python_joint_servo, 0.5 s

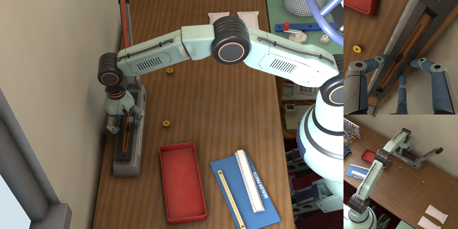R joints -7 43 55 -1 71 4, 624 72 90, 0 0 -100, 100 5 0, 52, tips 0 -40 147, 23 20 144, -23 20 144. Torso joints 165. Base. Camera 287 1017 1317, 12 -62 -77, -99 -9 -8
arm.servo_j([-0.114, 0.756, 0.956, -0.022, 1.235, 0.067])
arm.gripper.move(0.052)
arm.move_thumb(0.000, -0.040, 0.147)
arm.move_index(0.023, 0.020, 0.144)
arm.move_middle(-0.023, 0.020, 0.144)
torso.move(0.165)
base.move(0.000, 0.000, 0.000)

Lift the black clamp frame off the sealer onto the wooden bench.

arm.servo_j([-0.116, 0.680, 1.050, -0.023, 1.216, 0.069])
arm.gripper.move(0.037)
arm.move_thumb(0.000, -0.020, 0.141)
arm.move_index(0.015, 0.008, 0.140)
arm.move_middle(-0.015, 0.009, 0.140)
